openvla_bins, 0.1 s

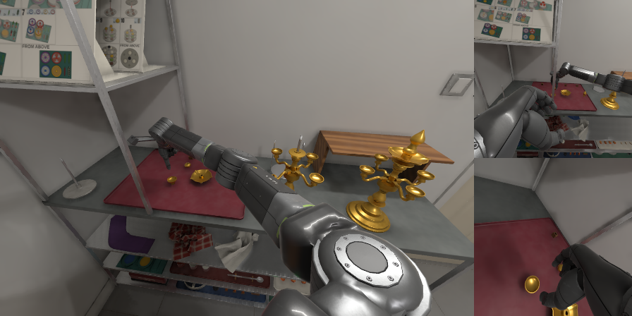R -307 18 780, -1 83 56, -38 -52 76, 36, tips 15 12 125, 15 81 126, 6 44 74, -10 40 66, -22 39 60. L -406 112 216, 64 46 62, 16 70 -69, 40, tips 15 -20 124, 21 -74 125, 4 -74 125, -12 -75 122, -27 -77 109. Base. Head -47 33. Camera 585, 2 -83 -56

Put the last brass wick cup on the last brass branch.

127 137 134 128 128 128 94 128 128 128 128 128 128 128 128 128 128 128 128 128 128 128 128 128 128 128 128 128 105 128 128 128 128 128 128 128 128 128 128 128 128 128 128 128 128 128 128 128 128
